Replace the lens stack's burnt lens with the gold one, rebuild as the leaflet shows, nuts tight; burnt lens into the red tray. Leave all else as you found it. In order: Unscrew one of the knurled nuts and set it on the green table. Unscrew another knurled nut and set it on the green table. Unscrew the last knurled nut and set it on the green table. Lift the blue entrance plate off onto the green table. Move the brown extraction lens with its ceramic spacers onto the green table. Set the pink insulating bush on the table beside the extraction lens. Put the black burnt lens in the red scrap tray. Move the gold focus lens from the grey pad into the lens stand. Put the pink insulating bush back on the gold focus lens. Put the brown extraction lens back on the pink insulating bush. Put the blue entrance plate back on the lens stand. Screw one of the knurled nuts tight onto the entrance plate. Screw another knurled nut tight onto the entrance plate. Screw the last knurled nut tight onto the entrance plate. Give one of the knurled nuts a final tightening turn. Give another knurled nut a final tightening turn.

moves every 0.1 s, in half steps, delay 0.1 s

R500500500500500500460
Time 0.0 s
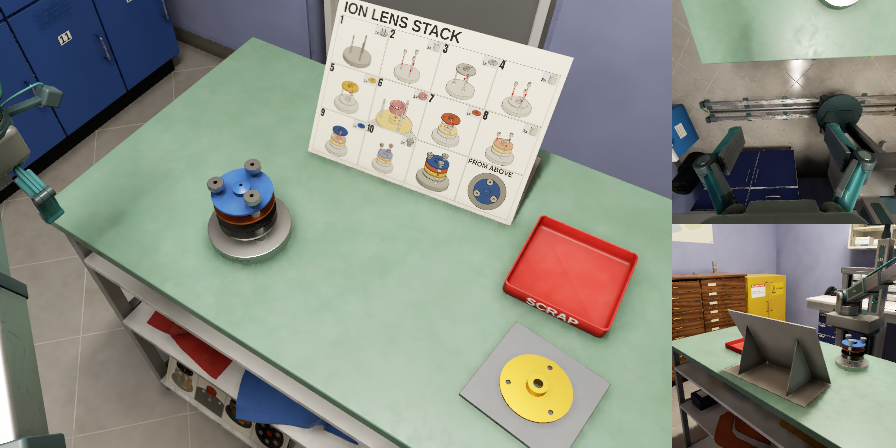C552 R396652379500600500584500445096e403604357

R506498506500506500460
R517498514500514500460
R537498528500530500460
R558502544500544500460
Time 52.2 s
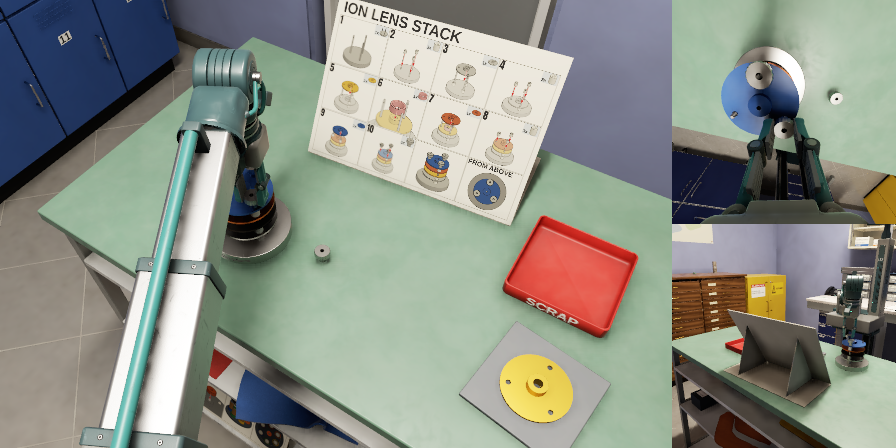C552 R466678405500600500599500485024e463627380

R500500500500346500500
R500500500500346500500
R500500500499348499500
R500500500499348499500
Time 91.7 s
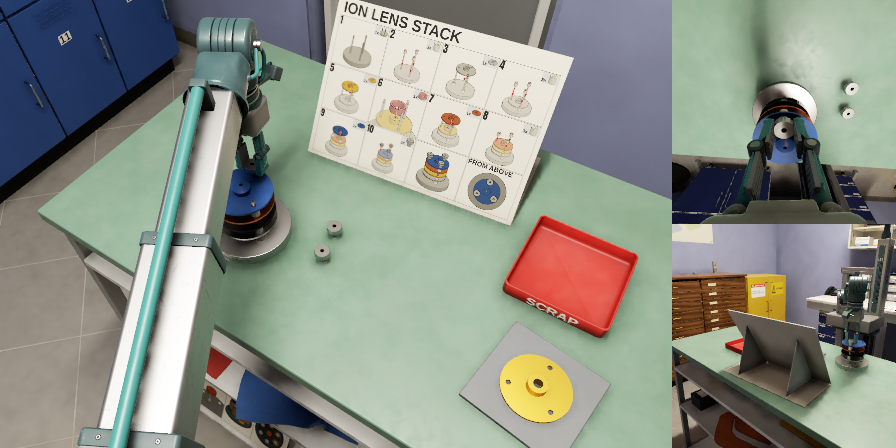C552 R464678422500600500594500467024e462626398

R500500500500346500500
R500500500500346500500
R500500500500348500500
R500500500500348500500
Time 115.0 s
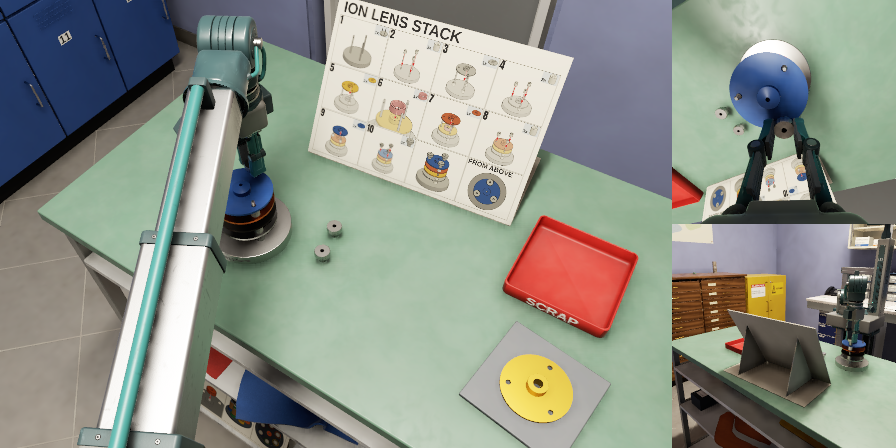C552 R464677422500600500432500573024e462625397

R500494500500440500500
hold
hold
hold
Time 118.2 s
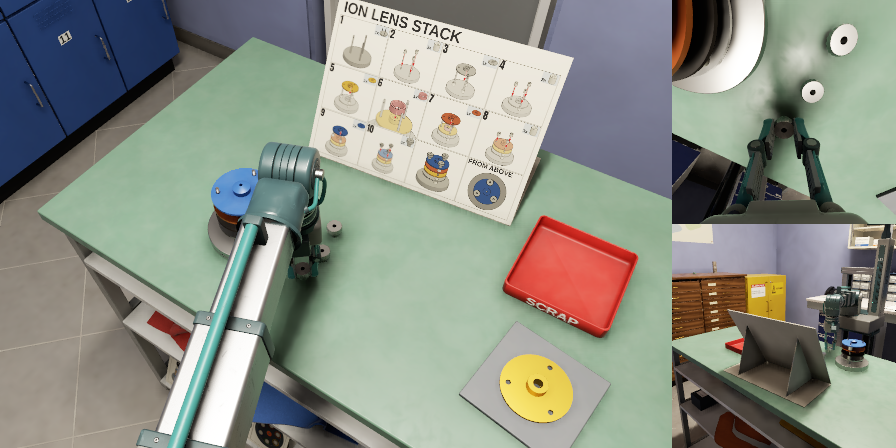C552 R485703385500600500599500510023e480648361

hold
hold
hold
R500500500500500500513
hold
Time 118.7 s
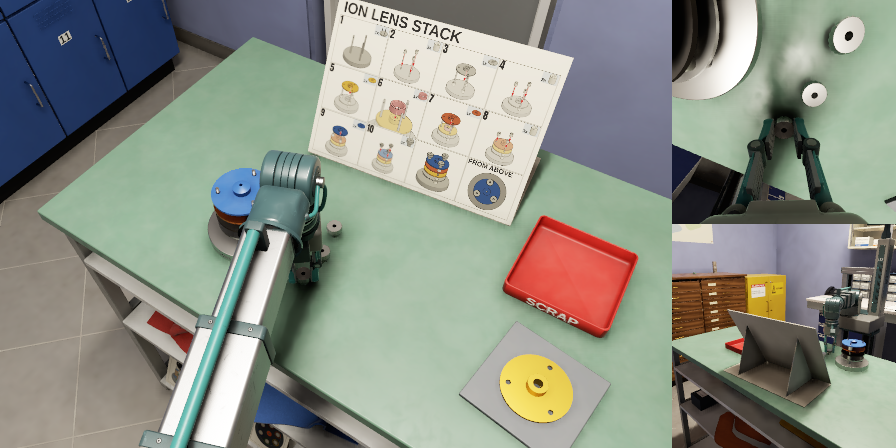C552 R485706385500600500600500508023e480651361

hold
hold
hold
hold
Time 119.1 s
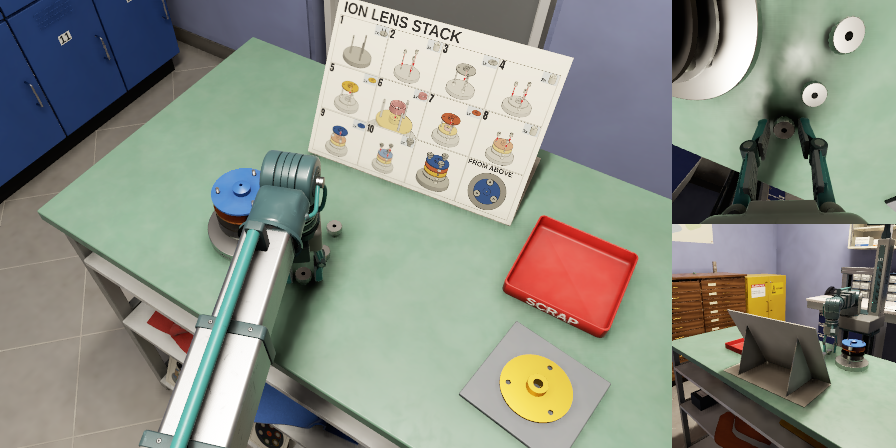C552 R485706385500600500600500508037e480651361

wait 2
R500480500500502500500
R500454500500504500503
R497416503500514500500
R493388507500522500500
R483370517500530500500
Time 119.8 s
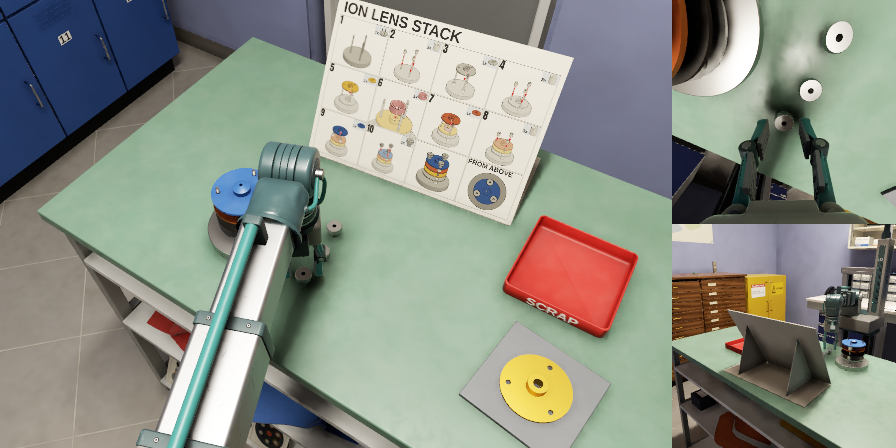C552 R485700386500600500600500506040e480646361

R474364528500534500500
R459370544500536500500
R445382561500536500500
R429408579500536500500
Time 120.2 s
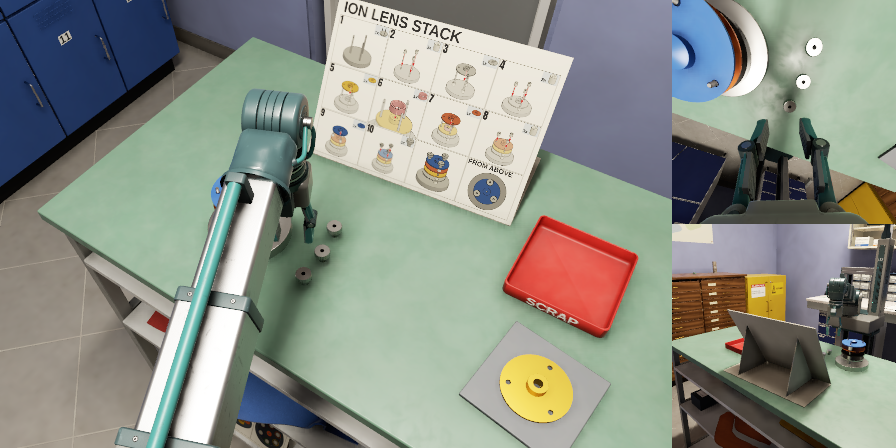C552 R482679389500600500599500489040e477628365

R415436593500536500500
R409472599500536500500
R412504596500534500500
R430528575500528500500
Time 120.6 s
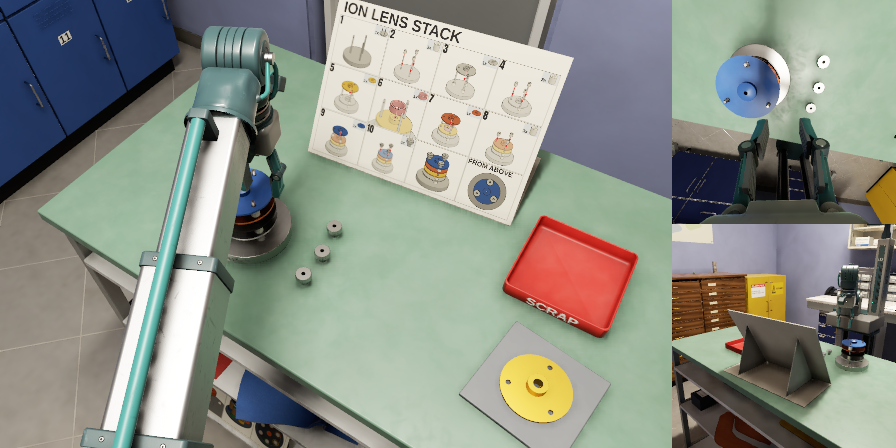C552 R469667403501600500595500469040e466617379

R455538551501520501500
R477530525
R490518510
hold
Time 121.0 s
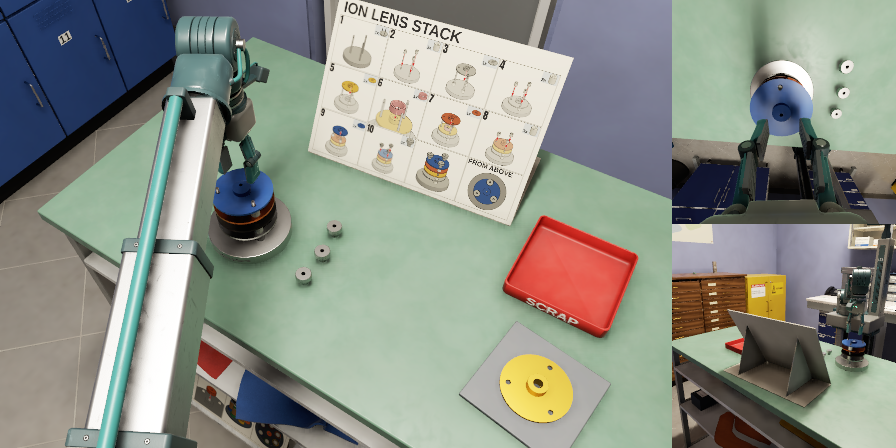C552 R460672412500600500590500457040e459621388

hold
hold
hold
R500512500
R500526500
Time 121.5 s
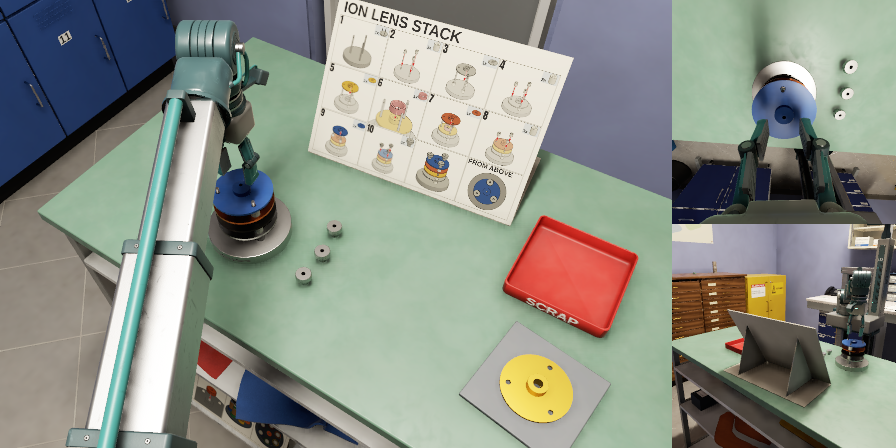C552 R460673413500600500590500457040e458622388

R500538500
R501542501
R500538500
R500530500
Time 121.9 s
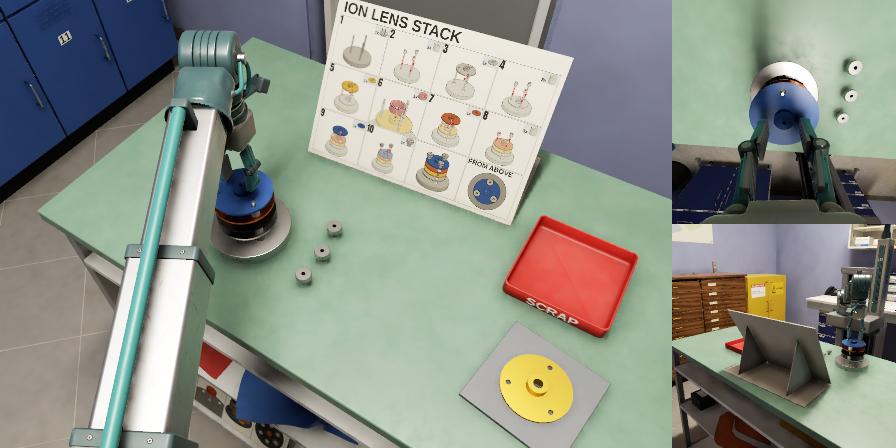C552 R460677413500600500590500457040e458626388

R500518500
hold
R500504500
R500502500500500500460
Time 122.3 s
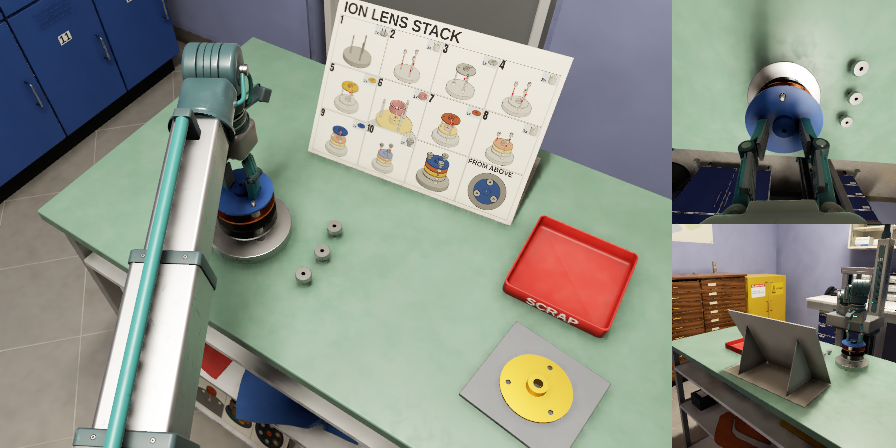C552 R460681413500600500590500457040e458629388

hold
hold
hold
hold
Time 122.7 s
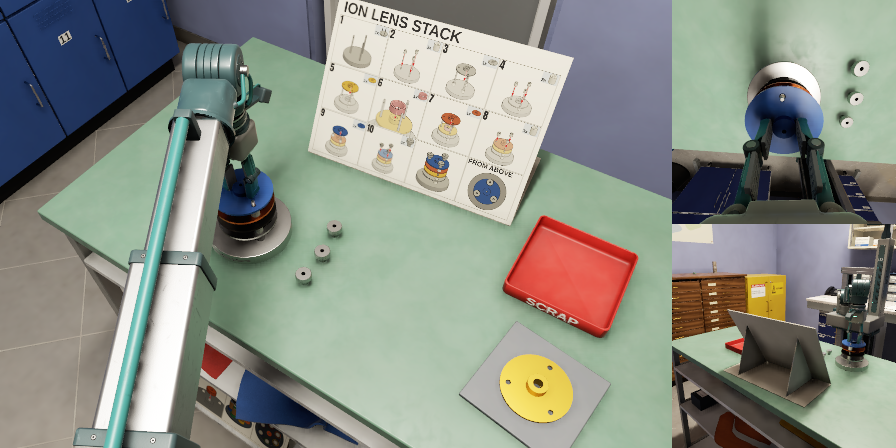C552 R460682413500600500590500457030e458629388

hold
hold
hold
R500488500
R500476500
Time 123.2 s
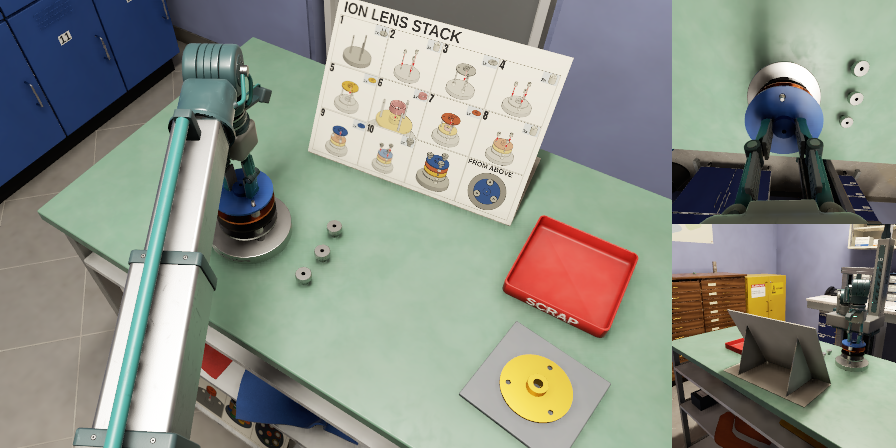C552 R460682413500600500590500457029e458629388

R500464500
R503456497
R516442490
R533432479
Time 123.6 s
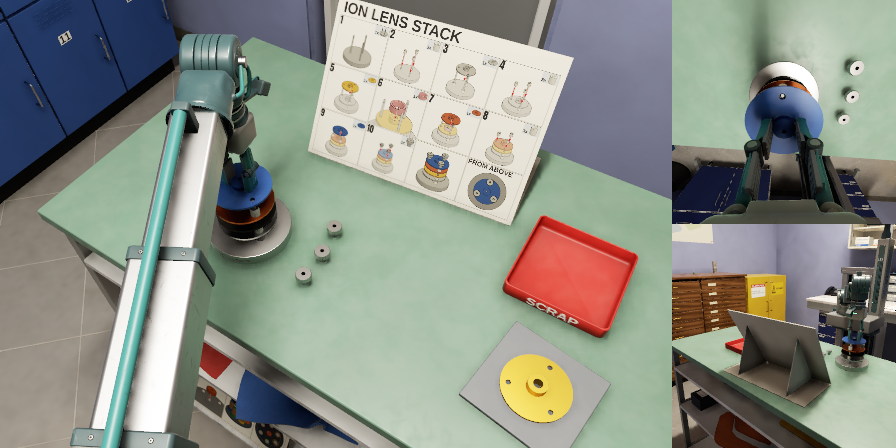C552 R460677413500600501590500457029e458625388

R560428461
R582430447
R599444435
R609460428
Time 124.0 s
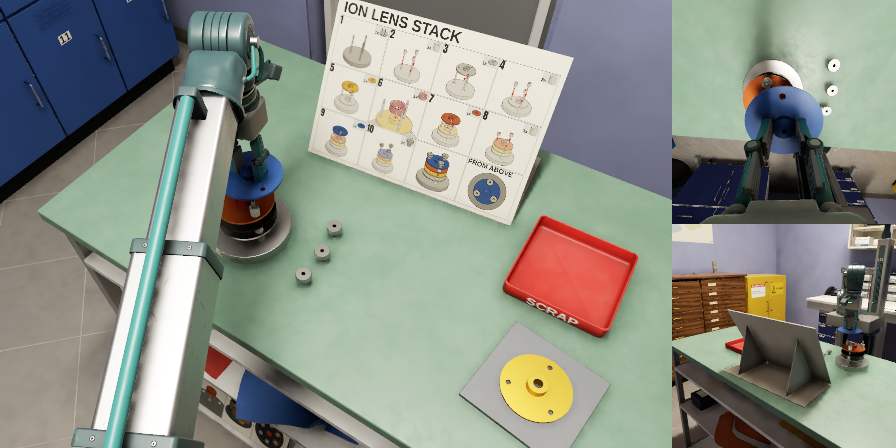C552 R467666408500600501590500457029e465616384

R612482425
R613502424
R611526427
R605550430
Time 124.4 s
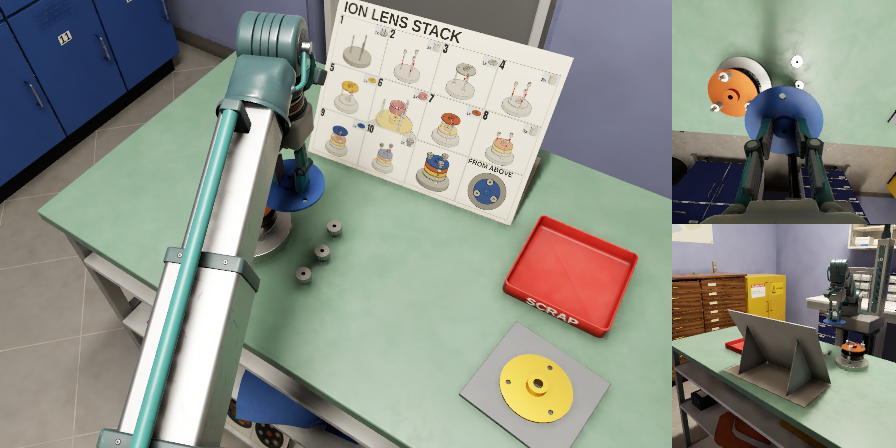C552 R485662397500600501590501457029e480612373

R592576439499500499500
R578596448
R561612459
R547624468
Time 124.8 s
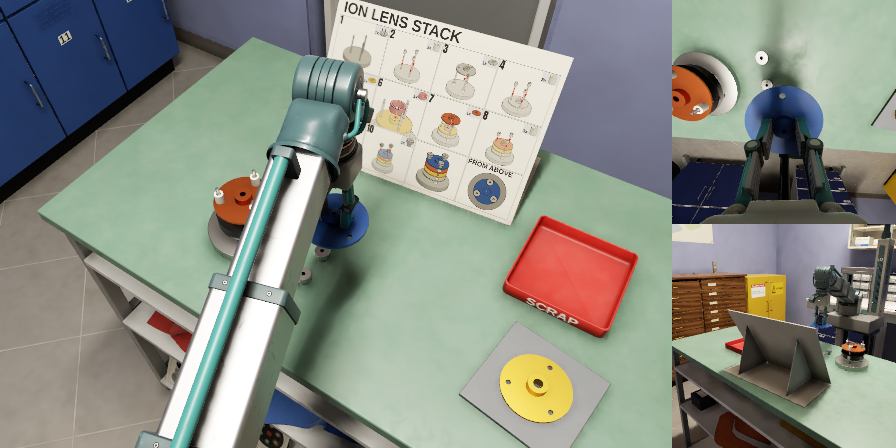C552 R500672386500600500590500457029e493622363

R531630477
R521632485
R511620492
R507604496
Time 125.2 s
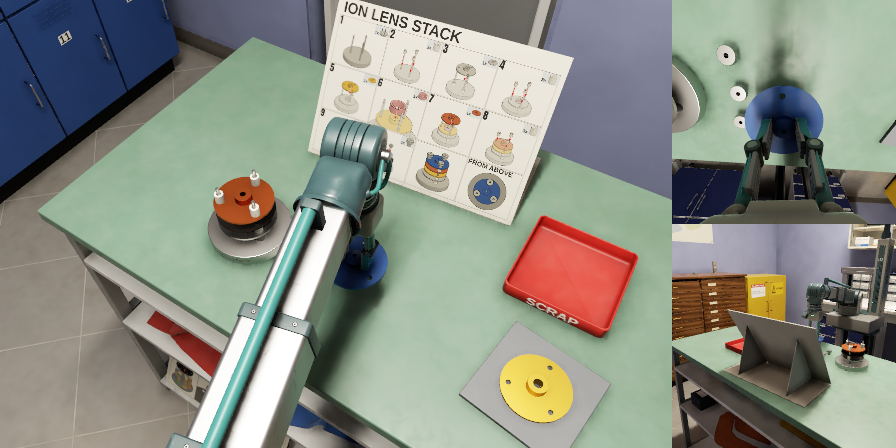C552 R507692382500600500590500457029e498639359

R501578499
R500554500
R500530500
hold
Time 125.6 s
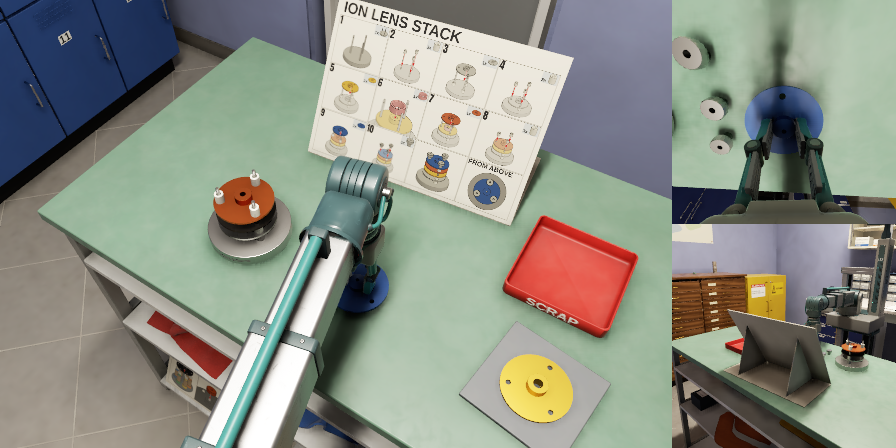C552 R507707381500600500590500457029e499652358

hold
hold
R500502500500500500511
hold
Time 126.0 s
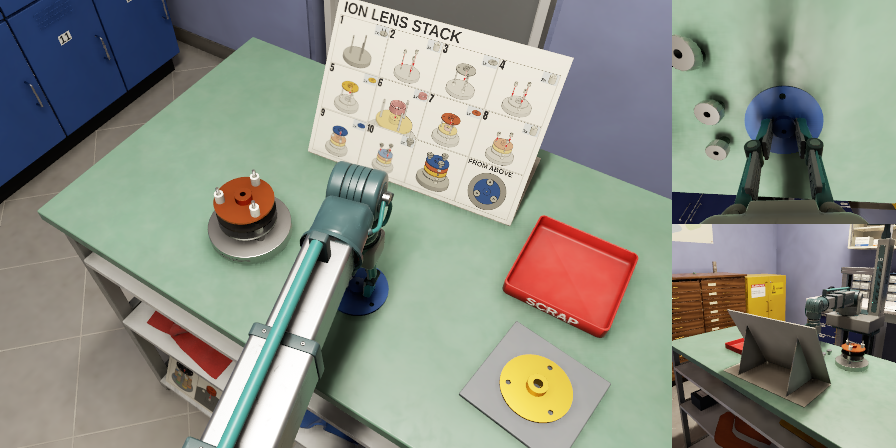C552 R508708382500600500590500457029e499653358

hold
hold
hold
hold
R500480500
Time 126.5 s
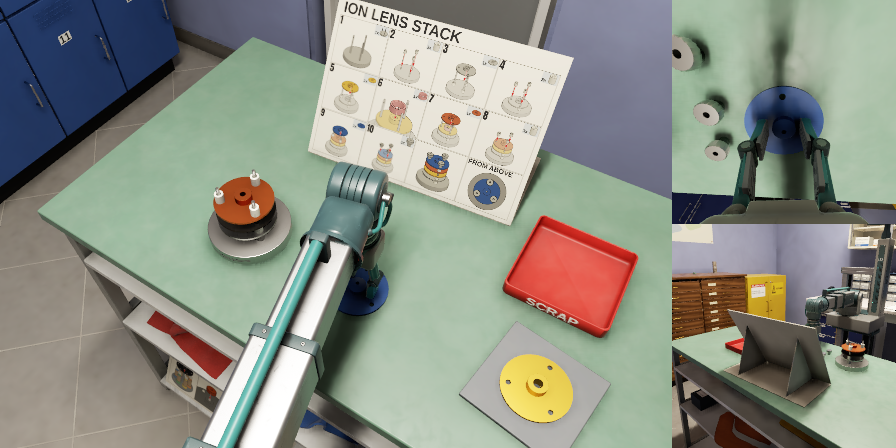C552 R508709382500600500590500457040e499653358

R500460500500500500497
R494428503
R486404508
R470390518
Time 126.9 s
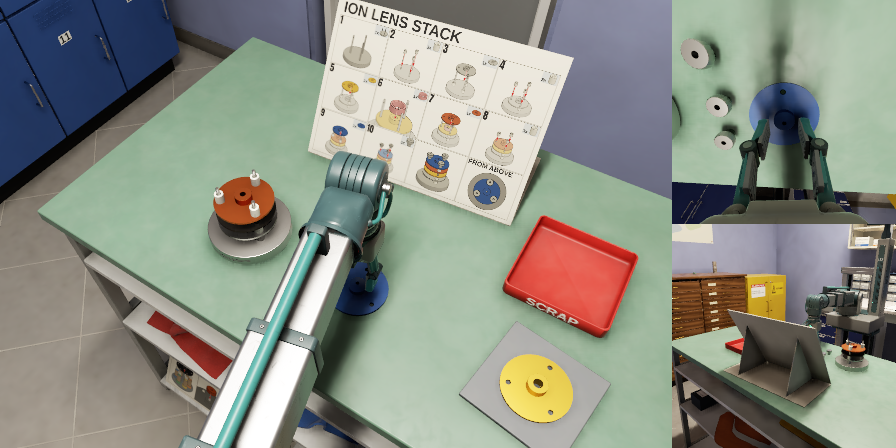C552 R507702382500600500590500457037e499649358

R456386530
R438394542
R425404552
R414418561
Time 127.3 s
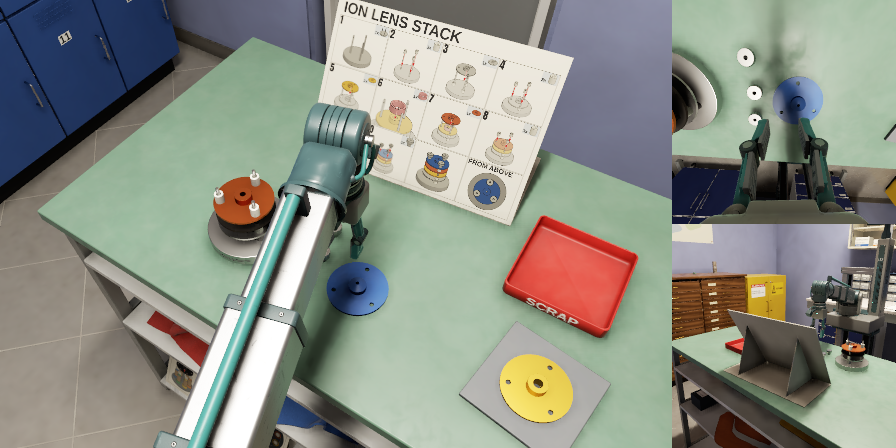C552 R500684386500600500590500457037e494634362

R405432566
R398448570
R392458573
R389472573
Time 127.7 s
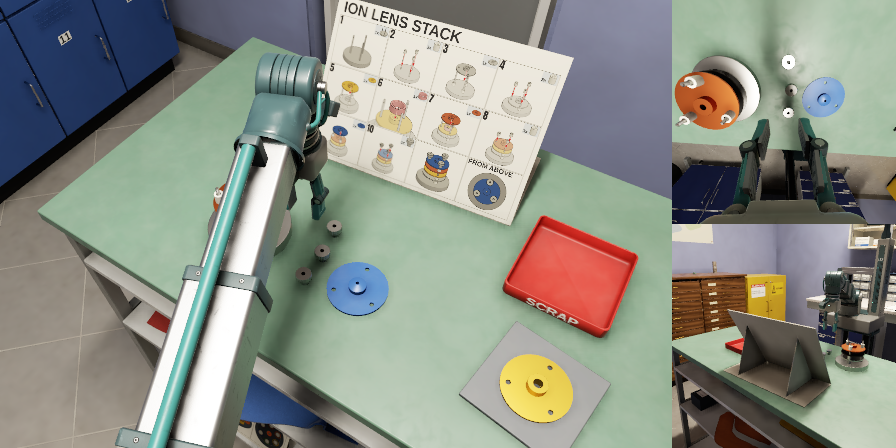C552 R485673397500600500590500457037e482623372

R389486576
R394504572
R405520566
R429532548
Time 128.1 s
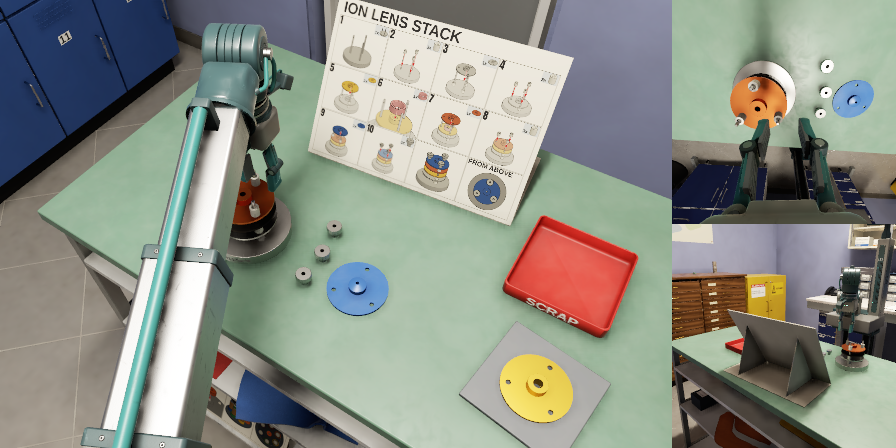C552 R468671409501600500590500457037e467620383

R456538530
R479528513
hold
R499506501
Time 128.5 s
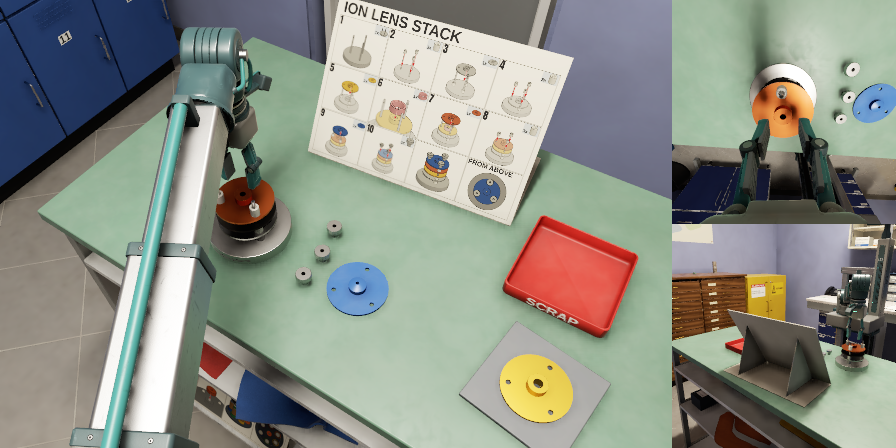C552 R461676414500600500590500457037e459625389

hold
hold
hold
R500514500
R500528500
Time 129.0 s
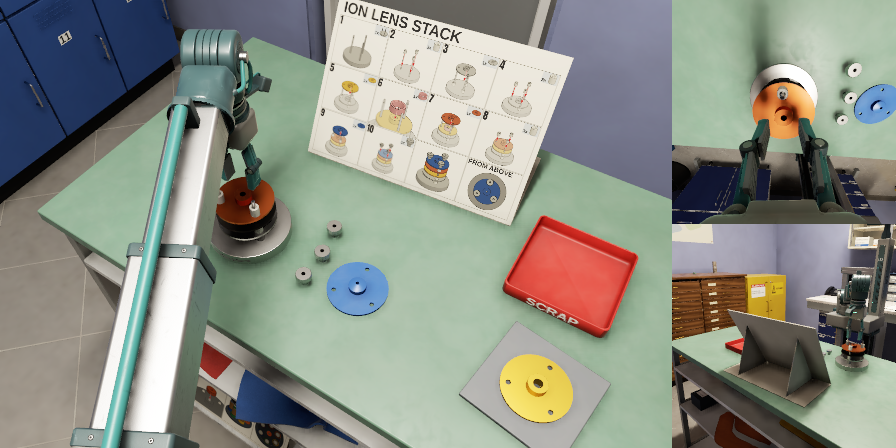C552 R460677414500600500590500457037e459625389

R500544500
R500548500
R500544500
R500534500
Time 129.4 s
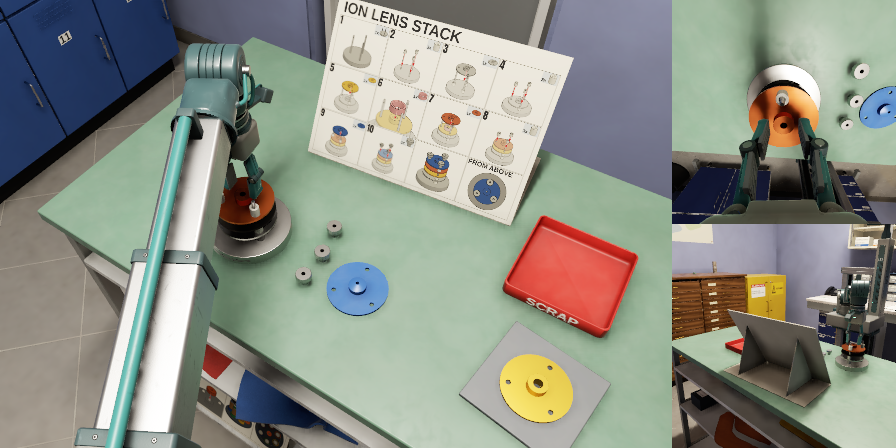C552 R460683414500600500590500457037e459630389

R500522500
hold
hold
R500500500500500500463
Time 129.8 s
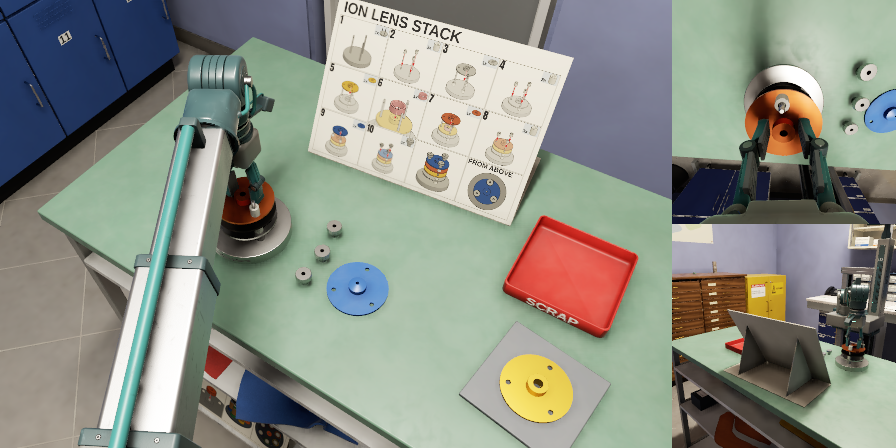C552 R460687414500600500590500457037e459634389

R500500500
hold
hold
hold
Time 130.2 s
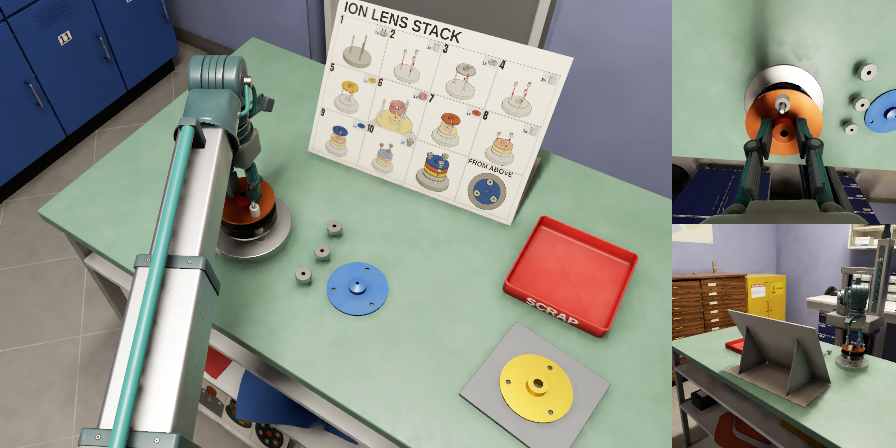C552 R460687414500600500590500457030e459634389

hold
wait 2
R500486500
R500472500
R500456500
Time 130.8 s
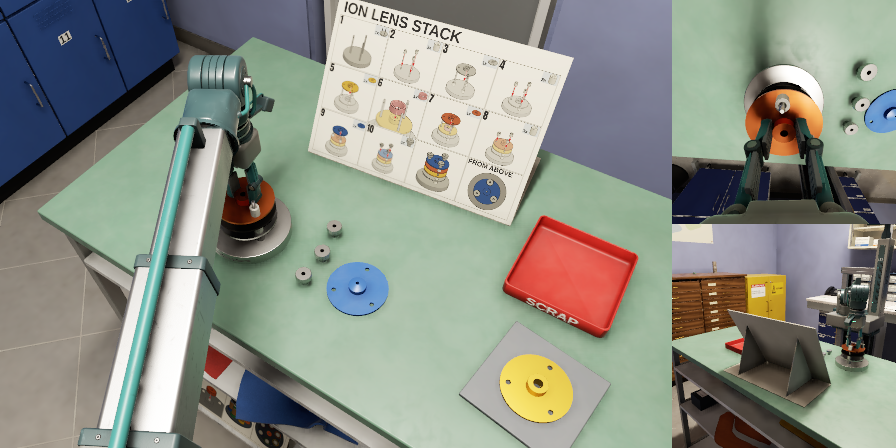C552 R460687414500600500590500457029e459634389

R500446500
R500442500
R499442501
R489440506
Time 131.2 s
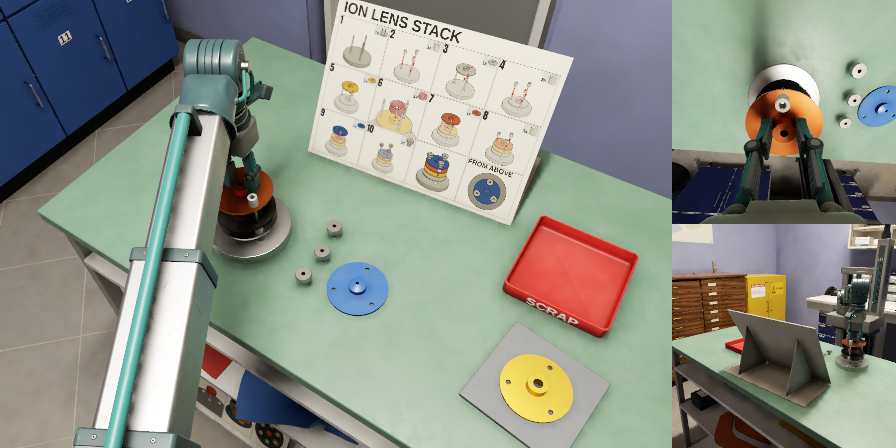C552 R460680414500600500590500457029e459628389

R477440514
R455436528
R435436542
R415446556
